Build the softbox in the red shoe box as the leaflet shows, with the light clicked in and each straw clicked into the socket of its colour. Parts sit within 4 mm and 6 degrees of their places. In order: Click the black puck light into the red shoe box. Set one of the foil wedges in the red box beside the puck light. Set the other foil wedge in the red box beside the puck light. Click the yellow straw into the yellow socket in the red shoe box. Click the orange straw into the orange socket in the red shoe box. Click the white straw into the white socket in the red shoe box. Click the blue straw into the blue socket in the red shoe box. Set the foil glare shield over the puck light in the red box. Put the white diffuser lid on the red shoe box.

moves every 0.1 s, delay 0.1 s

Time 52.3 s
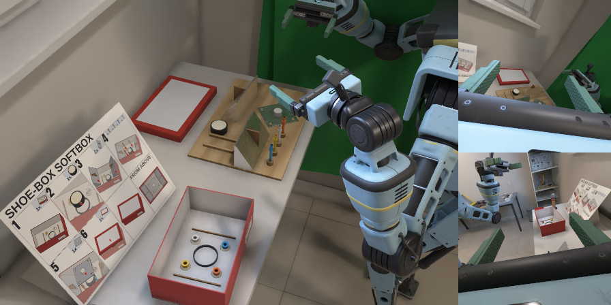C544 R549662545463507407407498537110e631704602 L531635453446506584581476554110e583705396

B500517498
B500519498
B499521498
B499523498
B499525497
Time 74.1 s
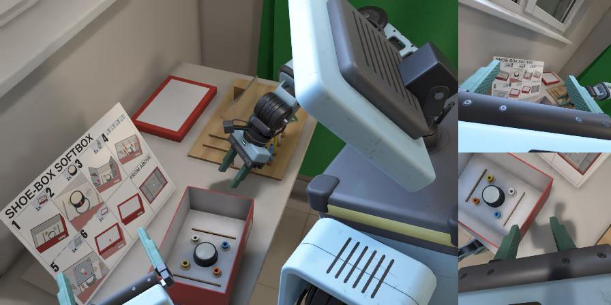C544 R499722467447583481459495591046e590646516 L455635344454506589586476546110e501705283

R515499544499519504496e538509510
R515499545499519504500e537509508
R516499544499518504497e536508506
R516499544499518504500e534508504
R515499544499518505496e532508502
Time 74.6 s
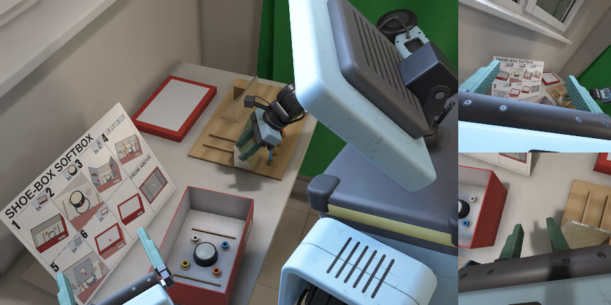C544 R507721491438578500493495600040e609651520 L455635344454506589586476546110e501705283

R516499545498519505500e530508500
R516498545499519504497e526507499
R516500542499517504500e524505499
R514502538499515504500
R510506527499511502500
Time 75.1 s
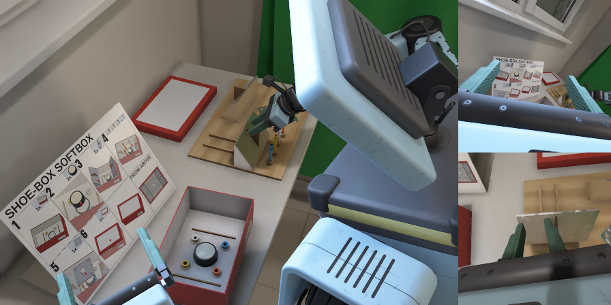C544 R516721515435573519527498596033e624654519 L455635344454506589586476546110e501705283

R504513512500506501500
R501514503
R500507500
R500501500
hold
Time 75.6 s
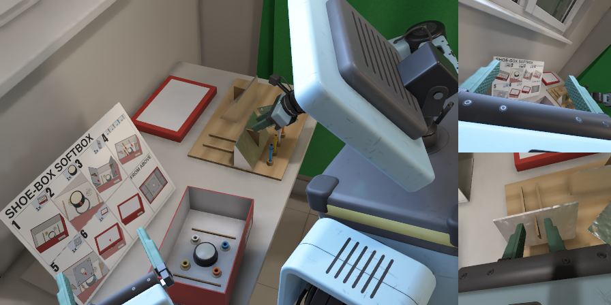C544 R518726520435572525535499594033e624657519 L455635344454506589586476546110e501705283

hold
R499506500
R497515501499500501486
R497521501
R498523500
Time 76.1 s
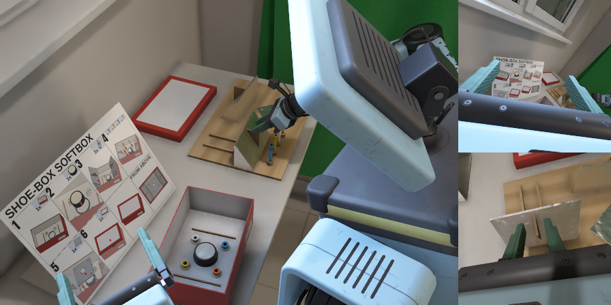C544 R517731520435572524534500594018e622660519 L455635344454506589586476546110e501705283

R499520500
R500513500e496503500
R500507500
R500504500
R501503500
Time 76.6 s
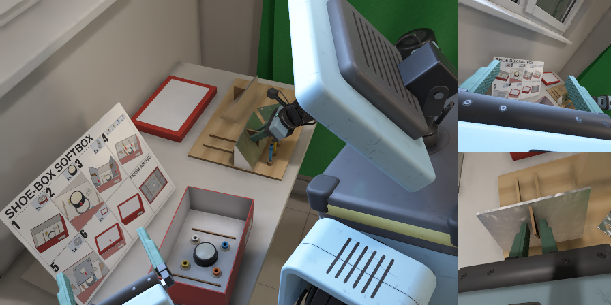C544 R517738520435572524535500594019e620662519 L455635344454506589586476546110e501705283

R500501500
hold
R500500500500499500482
hold
hold
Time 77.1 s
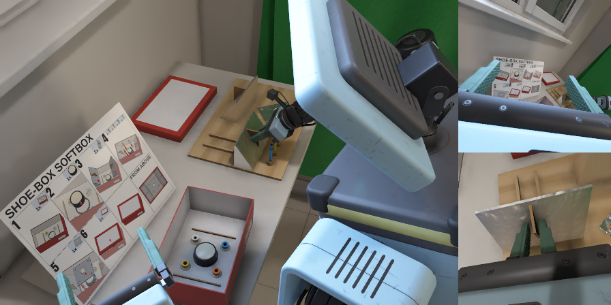C544 R517738520434572523534500594004e620662519 L455635344454506589586476546110e501705283

hold
hold
hold
R500488500
R500475499
R498462494500498500500
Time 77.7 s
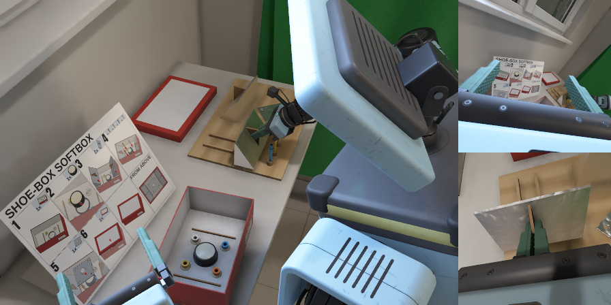C544 R517733520434572523534500594003e622660519 L455635344454506589586476546110e501705283

R496455489500496500500e507477501
R492454480500492500500
R489460470500488500500
R485471461500485500500
R483482455500483500500e482488501
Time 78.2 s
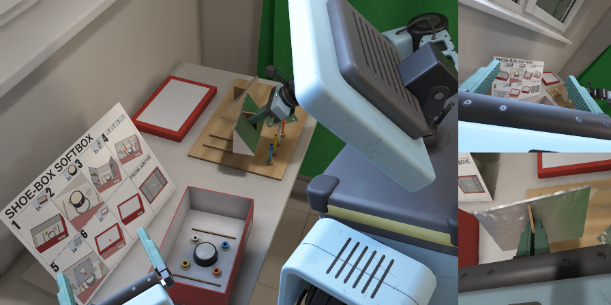C544 R512711507431572512517500599003e622650519 L455635344454506589586476546110e501705283

R483491453500481500500
R483496452500481500500
R484500453500482500500e471495499
R484500453499482500500e470493498
R484499453499481500500e470493497
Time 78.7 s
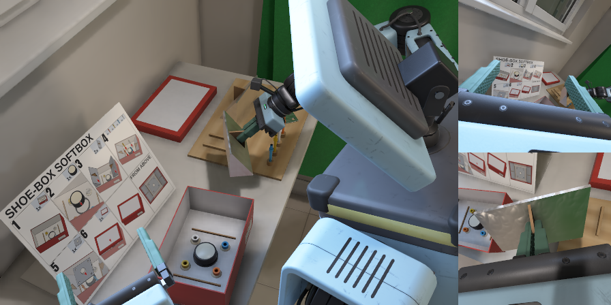C544 R503709481431572487482500598003e607646519 L455635344454506589586476546110e501705283

R484500453500481500500e467493495
R485501453500482500500e465493493
R485500453500482500500e464492491
R485499453500481501500e464492489
R485500454500481500500e462494486
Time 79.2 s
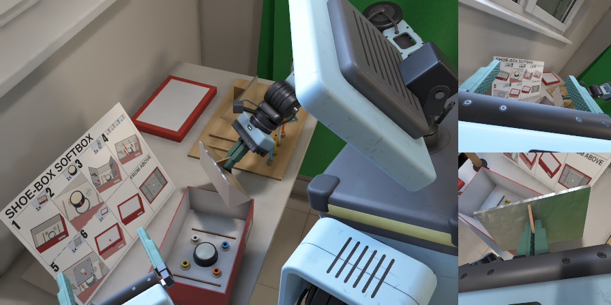C544 R494709455440571464449500586003e588642515 L455635344454506589586476546110e501705283

R486500454500482500500e464498485
R486499453500482500500e465504484
R486499454500482500500e466511483
R486501454500482500500e467517482
R486500454499481501500e467520479
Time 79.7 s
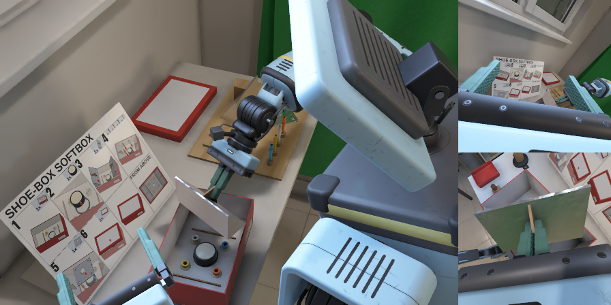C544 R486709430456572446423500563003e568646505 L455635344454506589586476546110e501705283

R486500455499481501500
R486500455500482500500
R487500456500482500500
R488501460500484501500
R490504467500487501500
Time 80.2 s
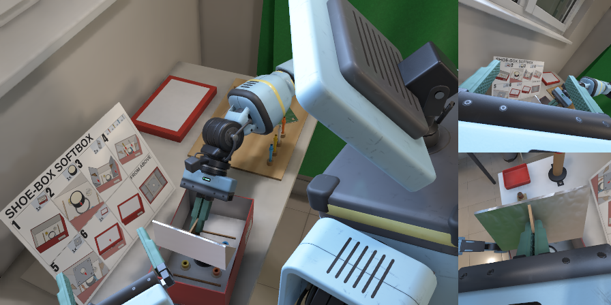C544 R479709406477571434406500534003e551657490 L455635344454506589586476546110e501705283

R494510480500492500500
R498515493500497500500
R500511499
hold
hold
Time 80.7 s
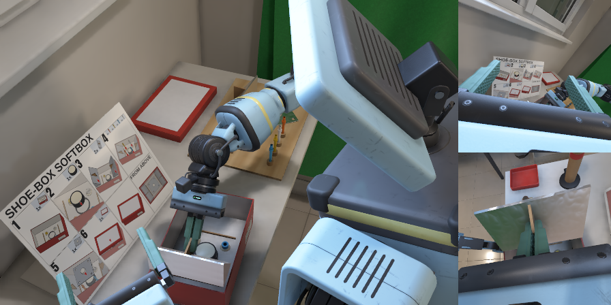C544 R477713400481571432404500526003e547662485 L455635344454506589586476546110e501705283

hold
R500502499501500500500
R501505498501500501500
R501507498
R501508499
R500509499
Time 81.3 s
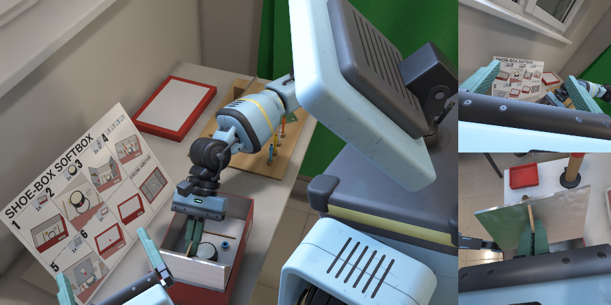C544 R477716399481572433404499526003e547663484 L455635344454506589586476546110e501705283

R499511500
R499517499
R500525498
R500531498
R499533498
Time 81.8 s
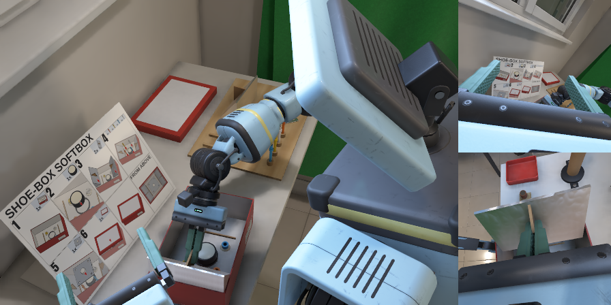C544 R477726399481571433404499526003e547670482 L455635344454506589586476546110e501705283

R499527498
R500521499
R500516500
R500513500
R500507500
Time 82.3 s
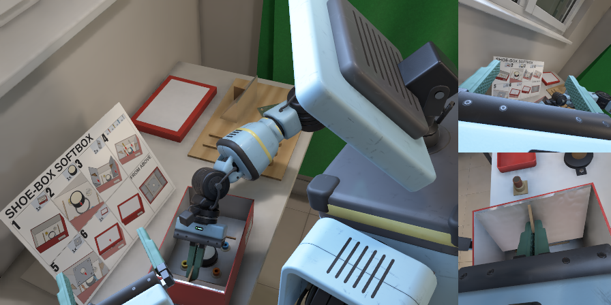C544 R477738398481571433404499526003e547677479 L455635344454506589586476546110e501705283

hold
hold
R500500500500500500500
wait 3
R500500500500500500517
hold
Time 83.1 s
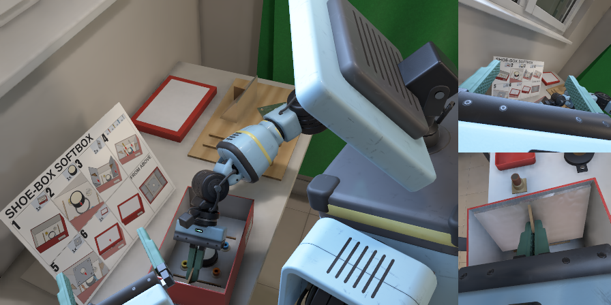C544 R477739398481571433404500527009e547678479 L455635344454506589586476546110e501705283

hold
hold
R500496501
R501485503
R502473508501501501500
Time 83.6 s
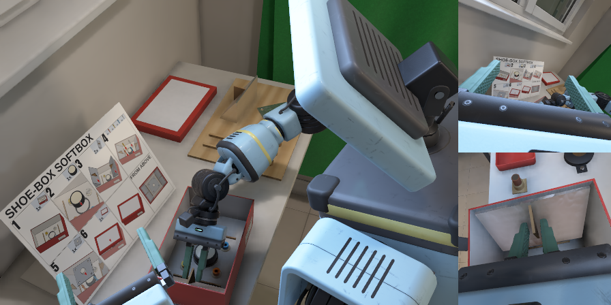C544 R477736399481571432404500527020e547676480 L455635344454506589586476546110e501705283

R503464518501503500500
R505463529500506500500
R506471541500511500500
R507483549500514499503
R507493553499515499500
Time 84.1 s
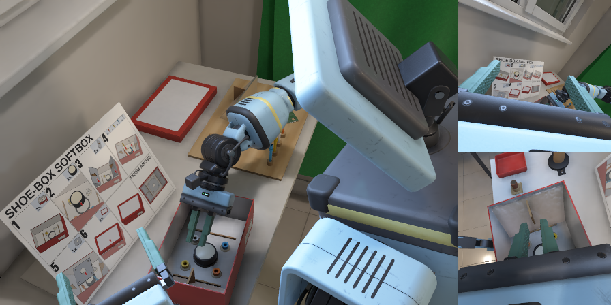C544 R480720417471572437409499542023e557663496 L455635344454506589586476546110e501705283

R507499555500516499500e532487529
R507500556500516499500e532486526
R507499556500516499500
R507501556500516499500
R507500555500516500500
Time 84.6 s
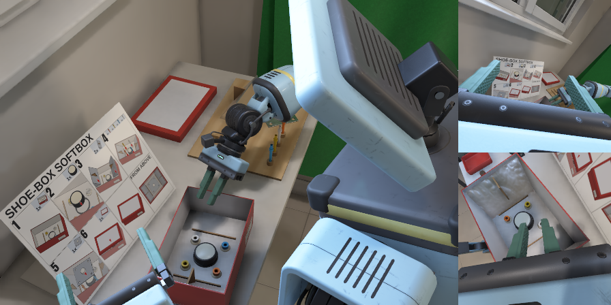C544 R484720447454572449426500567023e575657510 L455635344454506589586476546110e501705283

R507501556500517499500
R508500556501517499503
R508500556501516499500e527491510
R508500556500516499500e526493509
R507500557500516500500e524495507
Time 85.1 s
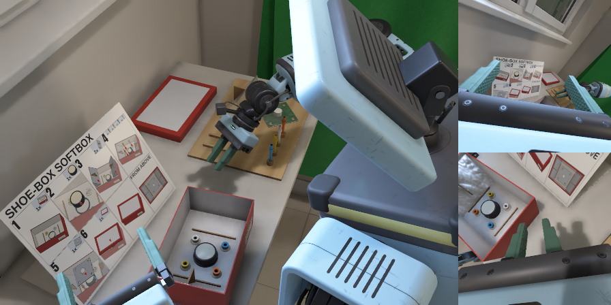C544 R488720478441573465450501587026e591653516 L455635344454506589586476546110e501705283

R508501557500516500500
R508499557501517499500
R509502556501517499500
R508500557500516500503
R509500557500516499500
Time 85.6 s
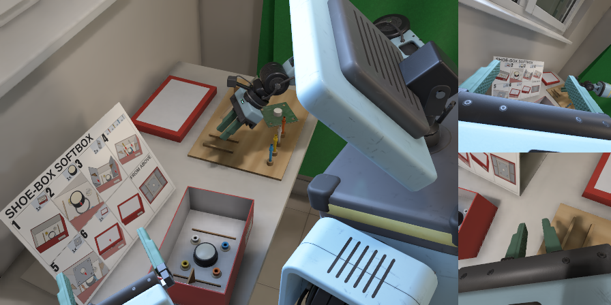C544 R493720509434574485479501598029e602653519 L455635344454506589586476546110e502705283

R509500557500517499500
R509500557501517499500e506496501
R509500557501516499500e502498501
R509499556500516500500e501499500
R510500557500517500500
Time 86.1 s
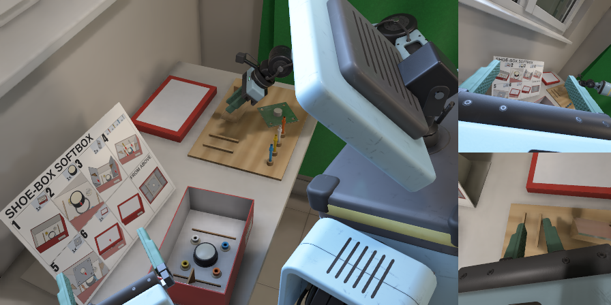C544 R498720541434575506510501599029e605652519 L455635344454506589586476546110e501705283

R510500557501517499503
R510501556501516499500
R509500555500516499500
R510503550500515499500
R507506538501511500500
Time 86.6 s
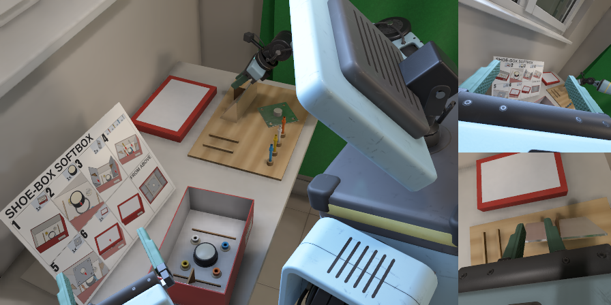C544 R504720571440576525540501592032e600655518 L455635344454506589586476546110e502705283

R504513521501506500500
R500514507
R500508501
L500500500
hold
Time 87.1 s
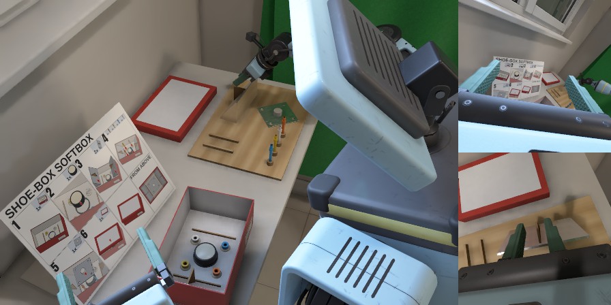C544 R505725576441576529544500590032e597659517 L455635344454506589586476546110e502705283

hold
R496509502
R494517503500499500486
R495521502
R497519502
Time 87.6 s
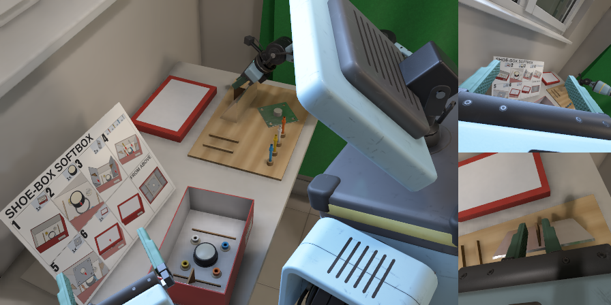C544 R503731577441576528543500590018e593664516 L455635344454506589586476546110e502705283

R499515501500500500500
R500511500
R500506500
R500504500
hold
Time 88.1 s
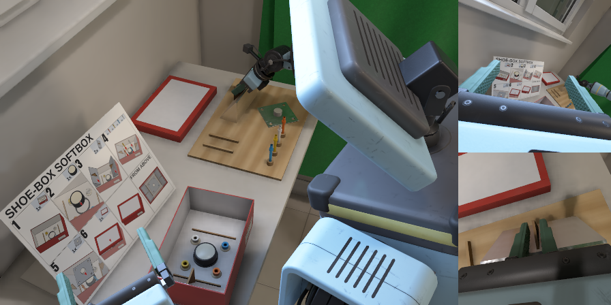C544 R503736577441576528543500590018e590668515 L455635344454506589586476546110e502705283

R500501500
R500500500500500500482
hold
R500500500
hold
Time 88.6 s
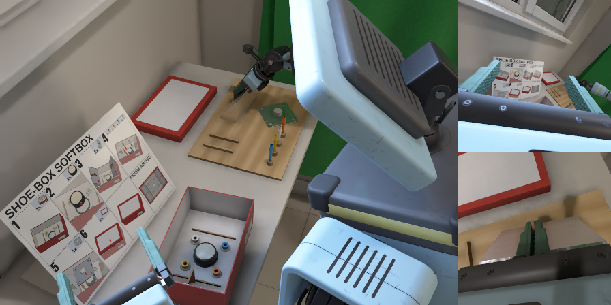C544 R503736577441576529543500590003e590668514 L455635344454506589586476546110e502705283

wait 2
R500489500
R500476499500499500500
R500462495500498500500
R499455489500496500500
R497455479500492500500e518470507
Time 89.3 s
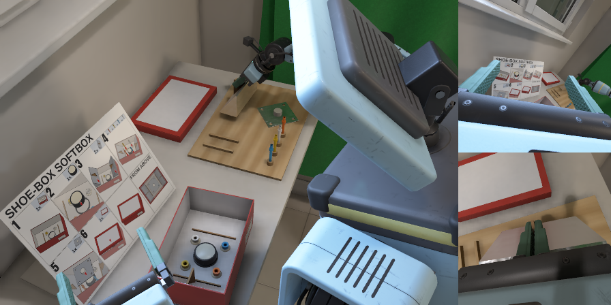C544 R503724576440576527541500591003e596658517 L455635344454506589586476546110e502705283

R496460469499488500500
R495471460499485500500
R494480454500483500500
R494491451500481499500
R494497452500481500500
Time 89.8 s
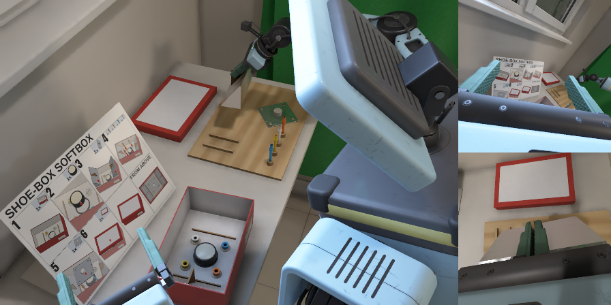C544 R500708556436576512517500599003e605650519 L455635344454506589586476546110e501705283

R493500452499481500500
R494500452499482500500
R494500451500482500500e499499500
R495501451500482500500
R495500452499482500500
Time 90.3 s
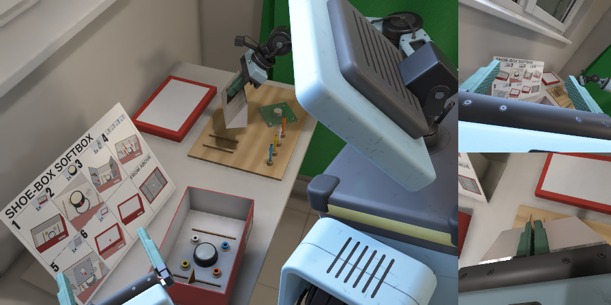C544 R497708529436576489483500598003e606650519 L455635344454506589586476546110e501705283

R496500452499482500500
R496500452500481500500
R495500453500482500500
R495500452500482500500
R496500452500482499500e483500497
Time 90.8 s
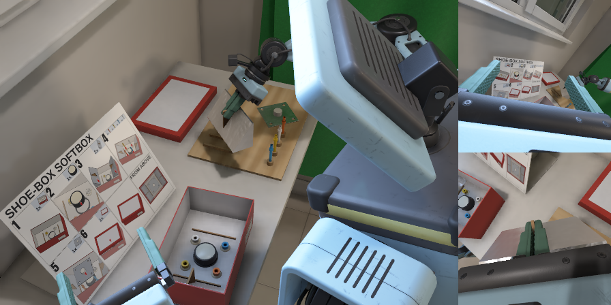C544 R494708503443576468450500587003e601653519 L455635344454506589586476546110e501705283

R496499453500482499500e481499496
R497499453499482500500e480501495
R497501453499482500500
R497500453500482500500
R497501453500482500500
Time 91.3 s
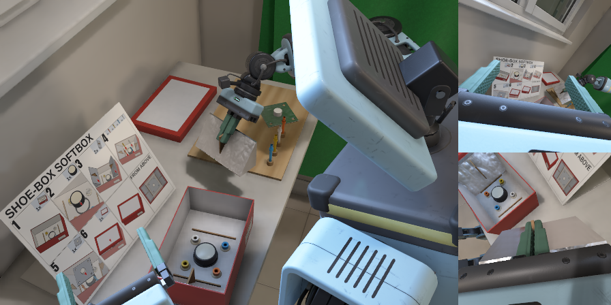C544 R492707477458576450424501565003e589653516 L455635344454506589586476546110e502705283

R497500454500482500500
R497500454500482500500
R497500455500482500500
R497501459499484500500
R498504466499487500500e476502487
